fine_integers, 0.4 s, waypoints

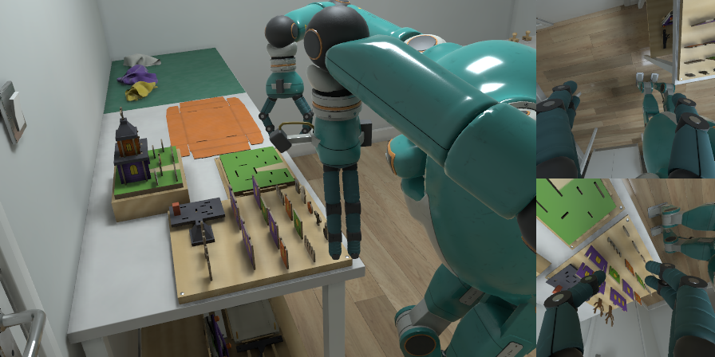R 390 -205 172, 0 21 -98, -96 27 6, 55, tips 0 -37 146, 12 35 147, -12 35 147. L 330 308 271, 0 0 -100, 0 -100 0, 126, tips 0 75 145, 12 -74 147, -12 -74 147. Base. Camera 392 857 631, 4 -88 -48, -100 -1 -7
38974,-20520,17206,-18111,23967,2526,5454,0,-3662,14560,1151,3502,14669,-1151,3502,14669,32959,30761,27109,31400,1,13,12610,0,7515,14544,1151,-7405,14655,-1152,-7405,14655,0,0,0

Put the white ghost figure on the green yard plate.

36978,-16648,15710,-23779,20060,450,5509,0,-3712,14577,1152,3586,14675,-1152,3586,14675,32921,30772,27209,31392,-5,35,12610,0,7515,14544,1152,-7405,14655,-1151,-7405,14655,-14,-25,-1
